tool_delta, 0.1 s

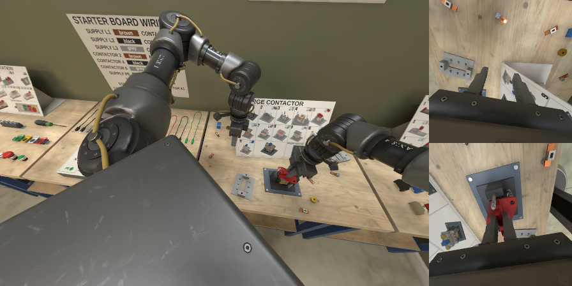R 322 561 282, -15 99 2, -13 0 -99, 11. L 94 502 425, 0 100 0, 25 0 97, 50. Base. Head 51 51. Camera 653, 0 78 62, 100 0 0

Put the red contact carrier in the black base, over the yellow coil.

R501500508500500500498 L500500500500500500501
